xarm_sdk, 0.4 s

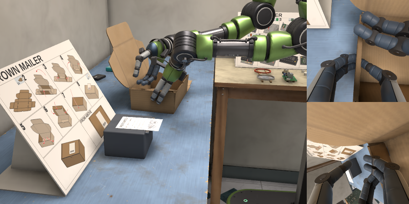R 600 125 924, 44 65 -61, -35 -51 -79, 26, tips 0 -22 146, 12 21 147, -12 21 147. L 538 130 853, 47 -8 -88, -18 -98 0, 3, tips 0 10 142, 12 -10 144, -12 -10 144. Base. Camera 431 1221 1252, 10 -93 -35, -99 -11 -1
right.set_servo_cartesian([600.1, 125.2, 924.5, -127.9, 0.1, -34.1])
right.set_gripper_position(174)
right.move_thumb(0.0, -22.2, 145.7)
right.move_index(11.5, 20.8, 146.6)
right.move_middle(-11.5, 20.5, 146.6)
left.set_servo_cartesian([538.3, 130.5, 852.8, -179.8, -28.4, -10.3])
left.set_gripper_position(22)
left.move_thumb(0.0, 10.4, 142.4)
left.move_index(11.5, -9.9, 143.9)
left.move_middle(-11.5, -9.9, 143.9)
base.move(0.0, 0.0, 0.0)

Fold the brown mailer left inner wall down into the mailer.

right.set_servo_cartesian([602.2, 130.4, 898.5, -127.9, 0.2, -34.2])
right.move_thumb(0.0, -21.9, 145.7)
right.move_index(11.5, 20.1, 147.0)
right.move_middle(-11.5, 20.8, 146.7)
left.set_servo_cartesian([536.5, 130.4, 843.3, -180.0, -28.1, -10.2])
left.set_gripper_position(3)
left.move_thumb(0.0, -5.8, 135.2)
left.move_index(11.5, 10.9, 133.0)
left.move_middle(-11.5, 6.6, 136.9)
base.move(0.1, 0.0, 0.0)
